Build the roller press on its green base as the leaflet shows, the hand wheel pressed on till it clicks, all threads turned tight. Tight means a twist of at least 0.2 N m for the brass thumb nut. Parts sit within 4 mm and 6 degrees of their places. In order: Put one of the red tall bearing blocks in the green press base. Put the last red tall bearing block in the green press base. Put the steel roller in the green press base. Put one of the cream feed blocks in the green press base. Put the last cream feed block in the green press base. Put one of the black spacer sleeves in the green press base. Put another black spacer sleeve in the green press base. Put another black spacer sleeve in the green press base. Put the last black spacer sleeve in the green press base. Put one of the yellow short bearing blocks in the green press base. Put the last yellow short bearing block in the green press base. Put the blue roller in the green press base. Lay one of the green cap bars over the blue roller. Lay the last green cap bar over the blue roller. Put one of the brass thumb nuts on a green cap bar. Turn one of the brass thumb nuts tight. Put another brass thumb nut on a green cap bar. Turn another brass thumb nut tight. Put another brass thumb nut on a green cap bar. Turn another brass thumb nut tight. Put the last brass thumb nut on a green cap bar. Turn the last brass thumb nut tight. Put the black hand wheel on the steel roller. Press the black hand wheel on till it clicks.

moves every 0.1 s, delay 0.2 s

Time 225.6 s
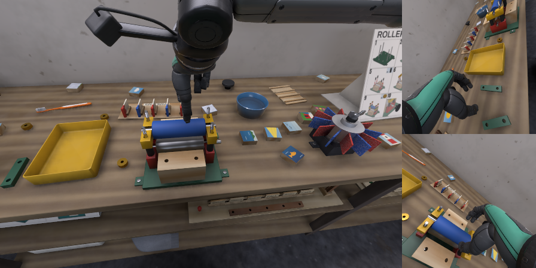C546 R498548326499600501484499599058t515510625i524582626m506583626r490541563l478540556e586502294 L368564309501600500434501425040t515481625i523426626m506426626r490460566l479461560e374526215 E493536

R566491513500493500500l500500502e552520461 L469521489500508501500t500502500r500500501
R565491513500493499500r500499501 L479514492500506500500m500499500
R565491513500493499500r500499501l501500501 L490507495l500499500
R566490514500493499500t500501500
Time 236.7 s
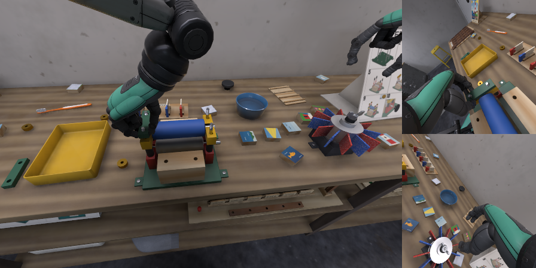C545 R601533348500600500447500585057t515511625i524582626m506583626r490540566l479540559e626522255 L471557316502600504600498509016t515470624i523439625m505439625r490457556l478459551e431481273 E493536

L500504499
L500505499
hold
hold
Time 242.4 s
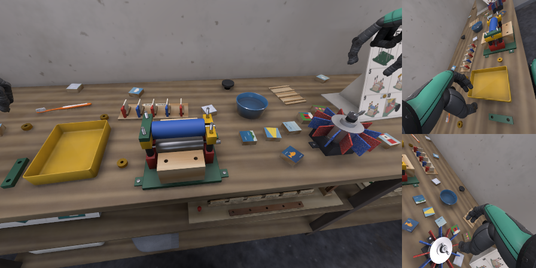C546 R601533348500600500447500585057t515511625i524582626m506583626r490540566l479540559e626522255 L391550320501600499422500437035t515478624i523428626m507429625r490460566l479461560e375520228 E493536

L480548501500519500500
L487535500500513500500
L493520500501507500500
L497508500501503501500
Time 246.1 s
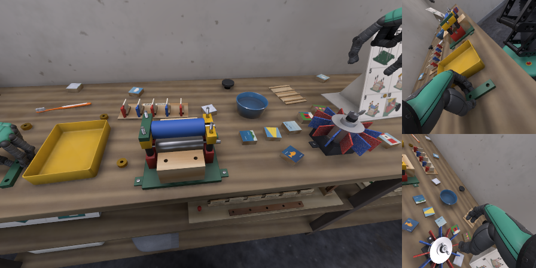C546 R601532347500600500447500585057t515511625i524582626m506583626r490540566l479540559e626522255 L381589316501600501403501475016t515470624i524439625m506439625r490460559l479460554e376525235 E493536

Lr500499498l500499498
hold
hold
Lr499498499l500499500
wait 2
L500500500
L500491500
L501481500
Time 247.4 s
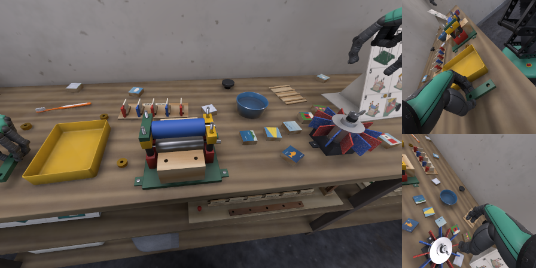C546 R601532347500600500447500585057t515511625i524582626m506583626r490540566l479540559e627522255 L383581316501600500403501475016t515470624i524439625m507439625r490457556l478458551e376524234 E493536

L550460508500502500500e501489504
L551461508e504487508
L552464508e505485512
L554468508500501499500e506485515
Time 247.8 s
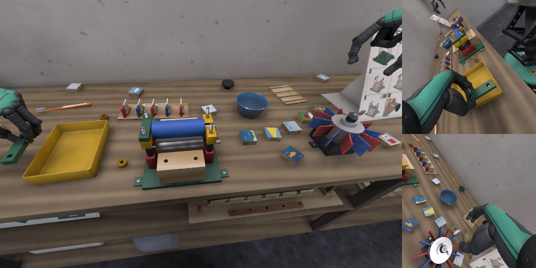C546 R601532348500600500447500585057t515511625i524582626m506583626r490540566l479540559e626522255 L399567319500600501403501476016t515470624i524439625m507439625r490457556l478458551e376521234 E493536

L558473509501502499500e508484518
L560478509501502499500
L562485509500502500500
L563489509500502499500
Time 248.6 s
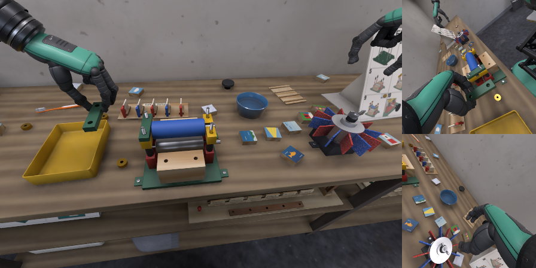C546 R601532347500600500447500585057t515511625i524582626m506583626r490540566l479540559e626522254 L447548326501600500402501481016t515470624i524439625m507439625r490457556l478458551e384509252 E493536

L564495509e531487532
L564494510501502499500e535488532
L563495510e539489531
L563494510501502499500e543489529
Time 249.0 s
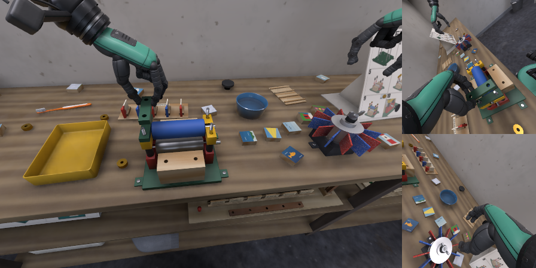C546 R601533348500600500447500585057t515511625i524582626m506583626r490540566l479540559e626522254 L476546330501600501401501484016t515470624i524439625m507439625r490457556l478458551e396502265 E493536

L559496509e542492525
L553497508501501499500e539497522
L534506505e524502514
L515513503e511506509
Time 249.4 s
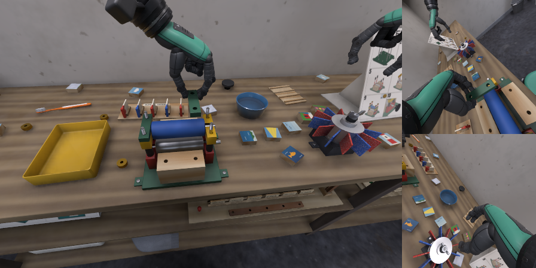C546 R601533348500600500447500585057t515511625i524582626m506583626r490540566l479540559e626522254 L501544334501600501401501487016t515470624i524439625m507439625r490457556l478458551e413498276 E493536

L502511502e503504504
Le500502501
hold
hold
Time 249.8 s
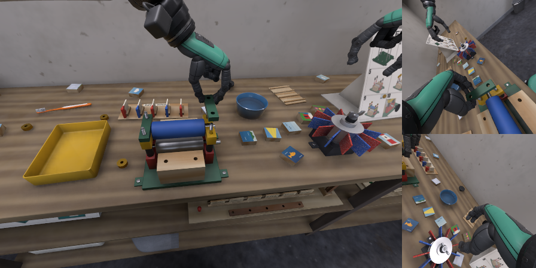C546 R601533348500600500447500585057t515511625i524582626m506583626r490540566l479540559e627522254 L508548335502600501401502487016t515470624i524439625m507439625r490457556l478458551e420499280 E493536

L501504497499501501500
L501509494498501503500
L501512494
L501511497499500501500
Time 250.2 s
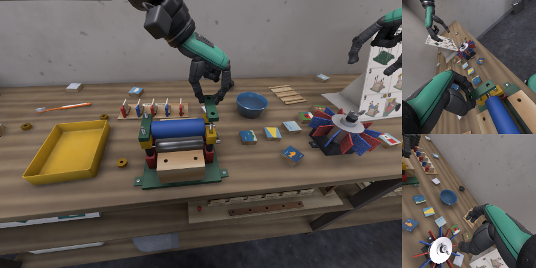C546 R601532347500600500447500585057t515511625i524582626m506583626r490540566l479540559e626522255 L508549334501600501401501488016t515470624i524439625m507439625r490457556l478458551e420499280 E493536

L500511499
L499513500e500502501
L499516500
L499518500
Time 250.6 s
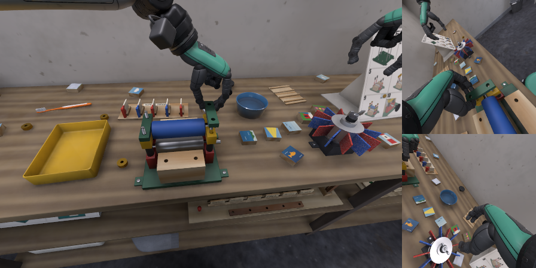C546 R601532348500600500447500585057t515511625i524582626m506583626r490540566l479540559e627522255 L508552334500600500401500487016t515470624i524439625m507439625r490457556l478458551e420500281 E493536

L499515500
Lt502480492i498509497m499508497
hold
Li499509497
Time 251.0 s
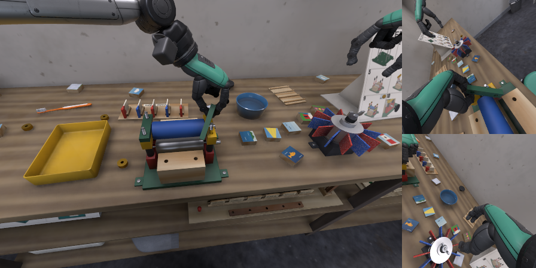C545 R601533348500600500447500585057t515511625i524582626m506583626r490540566l479540559e627522255 L508557333499600499401499488000t519456620i523446623m506448621r490457556l478458551e420501282 E493536

Lt499486494m500505498
Li498510496m500506498
Lt498494497i498504498m500500501r500501502l501501501
Lt497510502i500492501m500488503r501504504l501502504
Lt496523504i501483502m500480504r500502508l500501505
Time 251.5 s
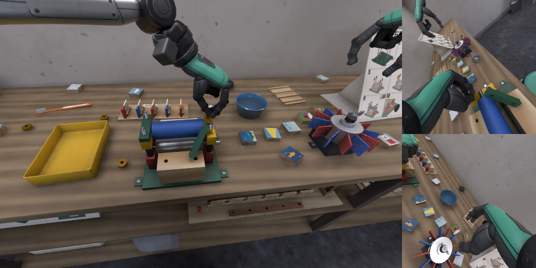C545 R601533348500600500447500585057t515511625i524582626m506583626r490540566l479540559e626522255 L508557333499600499401499488000t519454620i524446624m506449621r490457556l478458551e420501282 E493536

Lt496526505i501483502m500481503r500501505l500501504
L499500502t496523503r500500503
L500500500t499508501r500500502l500500502
Lt500501500r500500502
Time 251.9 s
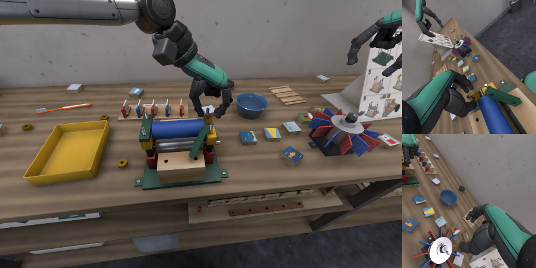C545 R601533348500600500447500585057t515511625i524582626m506583626r490540566l479540559e626522254 L508557333499600499401499488033t515477625i524429626m506429626r490460563l478460556e420501282 E493536

Lr500500502l500500502
Lr500500502
Lt500499500
Ll501501501
hold
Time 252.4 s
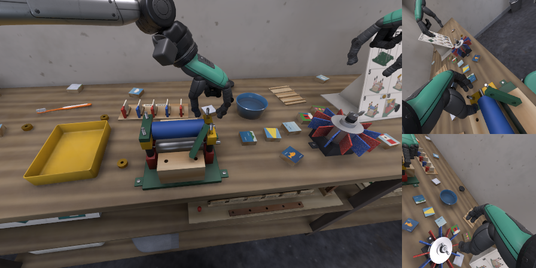C545 R601533348500600500447500585057t515511625i524582626m506583626r490540566l479540559e626522255 L508557333499600499401499488039t515480625i524427626m506427626r490460566l478460559e420501282 E493536

hold
L500491500t500493500i500506500m500506500
L500482499
L499472496502502502500t500497499i500502499m500501499
L498468489505504504500t501489497i499507498m500506498r500500498l500500499e500480490
L497471477512508508500t500499500i500501500m500501500r500500499l501500500e495472482
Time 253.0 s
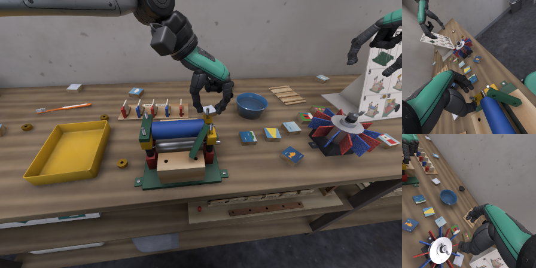C546 R601533348500600500447500585057t515511625i524582626m506583626r490540566l479540559e626522254 L508553333499600500401499488027t515474625i524432626m506432626r490460566l479461560e420500281 E493536

L496479466519513511500r500499500l500500501e491469476
L495490459522515513500r500500501l500500501e490470473
L494497458523515514500e492471472
L494505458523516514500e493473471
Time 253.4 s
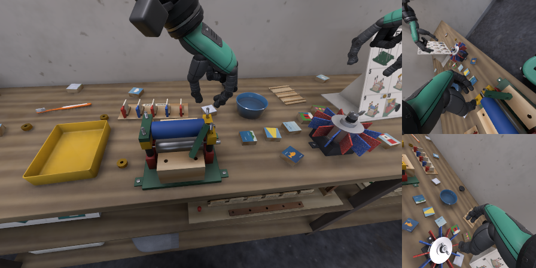C546 R601533348500600500447500585057t515511625i524582626m506583626r490540566l479540559e626522254 L506542324488597521401488500024t515472624i524434625m506433625r490460566l479461560e418490275 E493536

L494511460523516513500
L495525466519513510500
L496535475514509507500e502495496
L498534485508505504500e504502505
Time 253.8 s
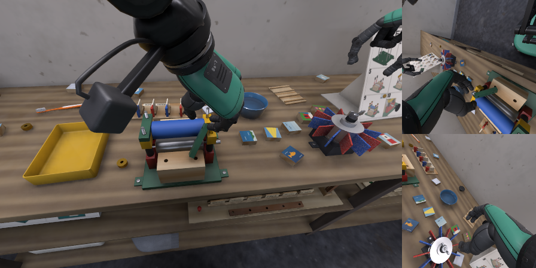C546 R601533348500600500447500585057t515511625i524582626m506583626r490540566l479540559e626522255 L503545308479581554407467514025t515473625i524433626m506433625r490460566l479461560e415479263 E493536

L499524492504503502500e504502505
L499513497
hold
hold
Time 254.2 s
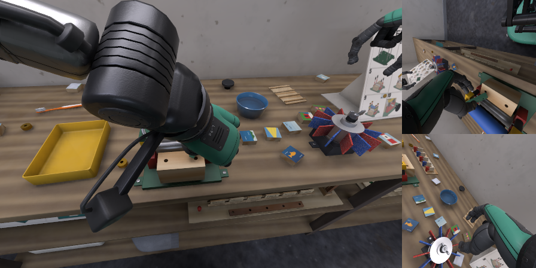C546 R601533347500600500447500585057t515511625i524582626m506583626r490540566l479540559e626522254 L503556302479574564410460516025t515473625i524433626m506433625r490460566l479461560e416477262 E493536

hold
L499505504
L497512507
L495515509
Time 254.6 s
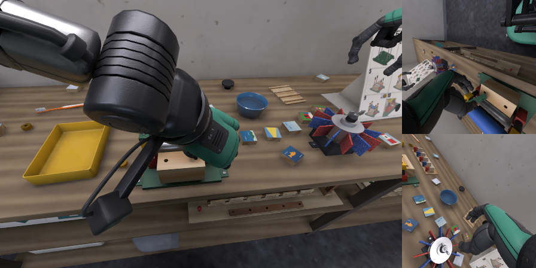C546 R601532348500600500447500585057t515511625i524582626m506583626r490540566l479540559e626522255 L502557303479574564410460516025t515473625i524433626m506433625r490460566l479461560e417478262 E493536

L495514509
L496512509
L497511508
L498510508
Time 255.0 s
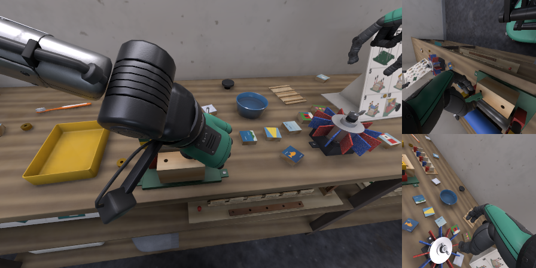C546 R601532347500600500447500585057t515511625i524582626m506583626r490540566l479540559e626522254 L501563306479574564410460516025t515473625i524433626m506433625r490460566l479461560e417480265 E493536

L498508507e501502503
L498504505e501500501
L499501502
hold
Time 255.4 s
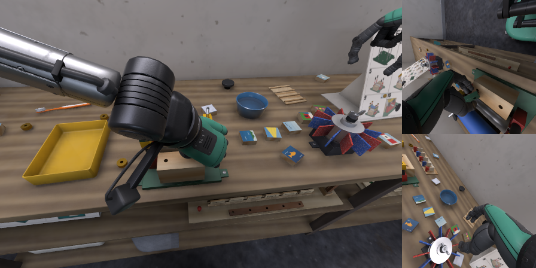C546 R601532347500600500447500585057t515511625i524582626m506583626r490540566l479540559e626522254 L500566309479574564410460516025t515473625i524433626m506433625r490460566l479461560e417482267 E493536

hold
Lt500496500i500503500m500503500
Lt500494500i500506500m500505500
Lt500494500m500505500
Lt500494500i500506500m500505500
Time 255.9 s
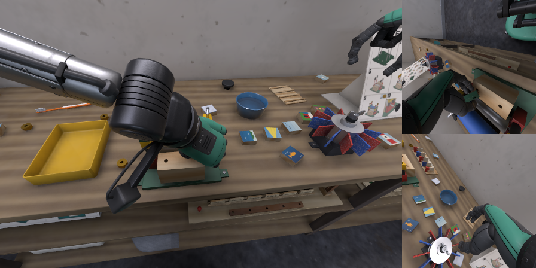C546 R601533348500600500447500585057t515511625i524582626m506583626r490540566l479540559e626522255 L500567310479574564410460516025t515473625i524433626m506433625r490460566l479461560e417482267 E493536

Lt500495500i500506500m500505500
Lt500495500i500506500m500505500
Lt500498499i500502499m500501499
Lt501489496i499505498m500504498r500500499l500500499
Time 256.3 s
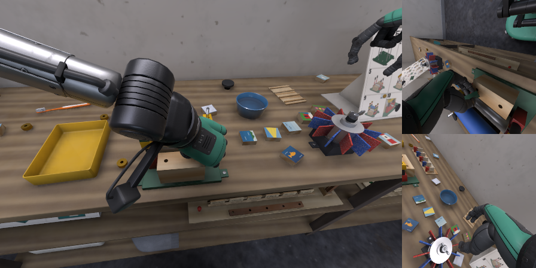C546 R601533348500600500447500585057t515511625i524582626m506583626r490540566l479540559e626522255 L500567310479574564410460516010t515466625i524441626m506440626r490460566l479461560e417482267 E493536

Lt502481493i498508497m500507496r500500497l501500497
Lt502476490i497512495m500511495
Lr500500497l501499497
Lt502478491i498513495r500500497l501500497
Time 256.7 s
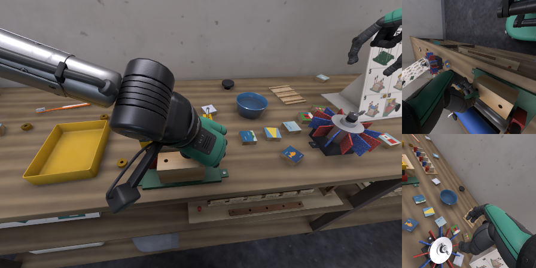C546 R601533348500600500447500585057t515511625i524582626m506583626r490540566l479540559e626522254 L500567310479574564410460516008t515464624i524442626m506441625r490460565l479461559e417482267 E493536

Li498513495r500500497
Lr500500497l500500498
hold
Lr500499497l500500498
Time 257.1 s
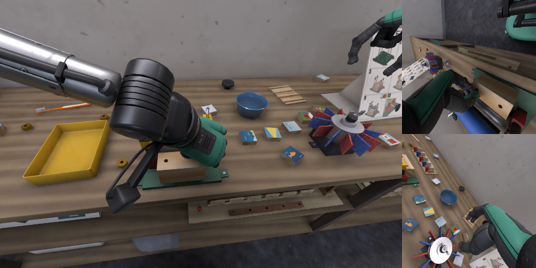C546 R601533348500600500447500585057t515511625i524582626m506583626r490540566l479540559e626522255 L500567310479574564410460516007t515463624i524442626m507441625r490460561l480461555e417482267 E493536

hold
Ll500499498
hold
Lr499499499
L500498499
L498493496l500499499
L497487492r500499499
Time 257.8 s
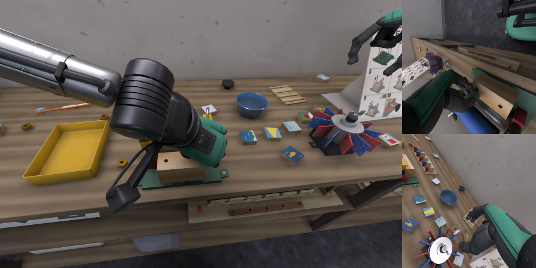C546 R601533348500600500447500585057t515511625i524582626m506583626r490540566l479540559e626522255 L500567310479574564410460516007t515463624i524442626m507441625r490459557l479460552e417482267 E493536

L495481491
L492478492
L489473495e482496482
L486470498
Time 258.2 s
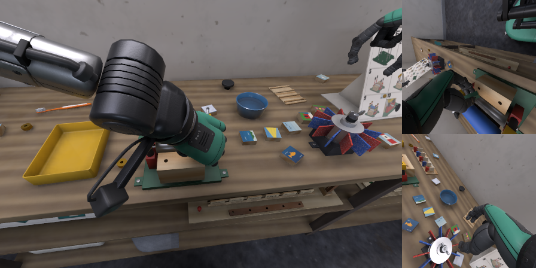C546 R601533348500600500447500585057t515511625i524582626m506583626r490540566l479540559e626522255 L498561307479574564410461516007t515463624i524442626m507441625r490458556l478459551e414481264 E493536

L487472499
L490479500
L495488500
L498495500
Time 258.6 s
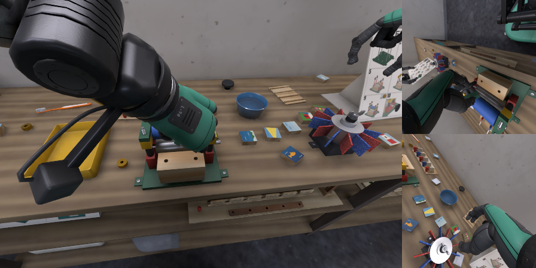C546 R601533348500600500447500585057t515511625i524582626m506583626r490540566l479540559e626522255 L493550306480574564410461517007t515463624i524442626m507441625r490458556l478459551e407481257 E493536

Lt504478491r500499499
hold
L499500500
L490499500498497500500
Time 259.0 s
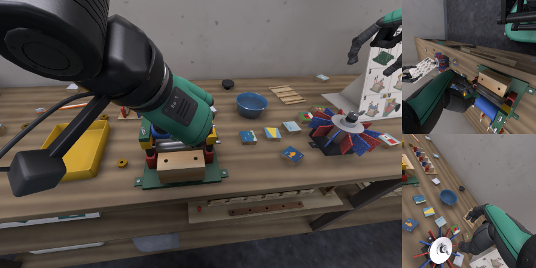C546 R601533348500600500447500585057t515511625i524582626m506583626r490540566l479540559e626522254 L492548306479574564410461516007t516463624i524442626m507441625r490457556l478459551e405481256 E493536

L478497500496493501500e484513497
L462496501493488503500e477516491
L450495501491484504500e476514483
L443494501489481504500e474518481
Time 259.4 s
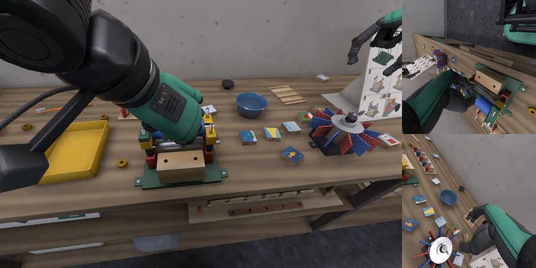C545 R601533348500600500447500585057t515511625i524582626m506583626r490540566l479540559e626522255 L486548306475576560409460512007t516463624i524442626m507441625r490457556l478459551e402483255 E493536

L442494501489480504500e474522483
L441496502489480504500e477521483
L440497502488480503500e481517481
L440497501488481503500e483517482
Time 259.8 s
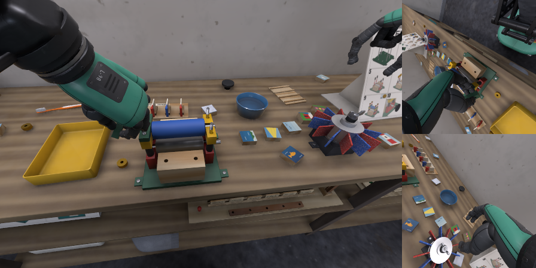C546 R601533348500600500447500585057t515511625i524582626m506583626r490540566l479540559e626522255 L463546306458582539410457495007t516463624i524442626m507441625r490457556l478459551e391491248 E493536

L440497501488481502500m498511494e484522486
L440499501488480502500
L439500502488480502500
L440503502488481502500
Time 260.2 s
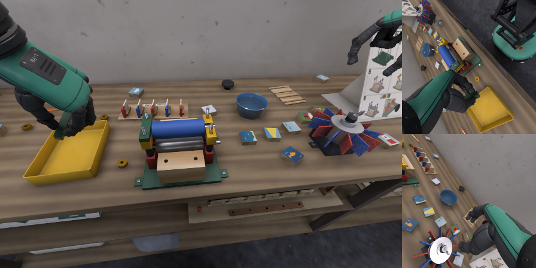C546 R601533348500600500447500585057t515511625i524582626m506583626r490540566l479540559e626522255 L438545305450585513414452479007t516463624i524442626m506441625r490457556l478459551e383500241 E493536

L440508502488481501500
L441515502489481500500e495512494
L443521502489482500500e496510495
L446527501490483500500e496512497
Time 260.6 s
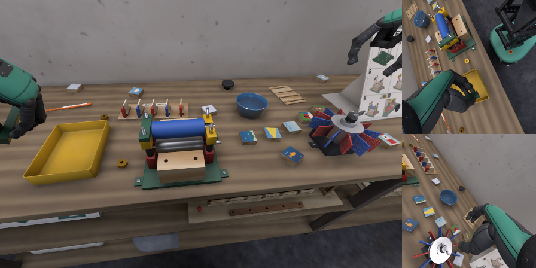C546 R601533348500600500447500585057t515511625i524582626m506583626r490540566l479540559e626522255 L414548305449585484422447466007t516463624i524442626m506442625r490457556l478459551e379507237 E493536

L448532501491484499500e497511500
L450536501491485499500
L452538501491486499500
L456538501492487499500
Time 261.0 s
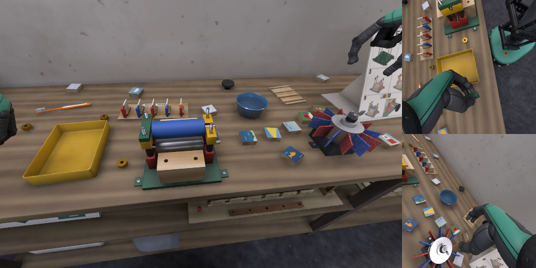C546 R601533348500600500447500585057t515511625i524582626m506583626r490540566l479540559e626522255 L392560305458582461430443456007t516463624i524442626m506442625r490457556l478459551e377512235 E493536

L461536502494488499500t502478491m500510495
L473532501496492499500e500512510
Re500500501 L486529500498496500500e500514507
L495526500
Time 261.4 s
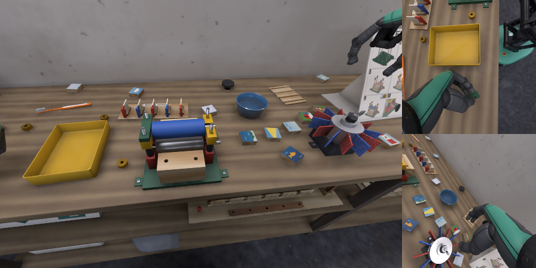C546 R601533348500600500447500585057t515511625i524582626m506583626r490540566l479540559e627522254 L375575305468577445437439451007t515463624i524442626m506442625r490457556l478459551e378516239 E493536

L499521501
L501512500
L501504500500500500500
hold
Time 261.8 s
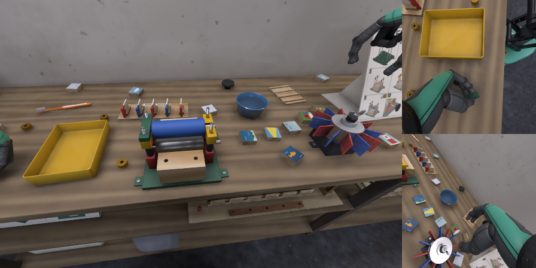C546 R601532348500600500447500585057t515511625i524582626m506583626r490540566l479540559e626522254 L373584305470577443439439450007t515463624i524442626m506441625r490457556l478459551e378520241 E493536

hold
L500502500
L500505500
L500507500
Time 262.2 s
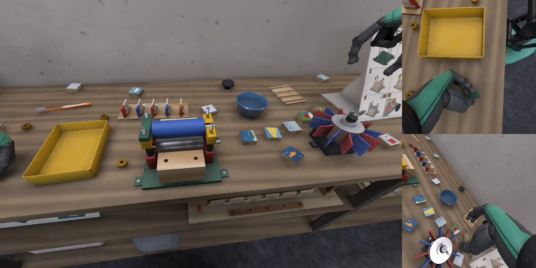C546 R601532347500600500447500585057t515511625i524582626m506583626r490540566l479540559e626522254 L373585305470577443438439450007t515463624i524442626m506441625r490457556l478459551e378520241 E493536

L500506500
hold
hold
Lt502483494i498510497m499507497
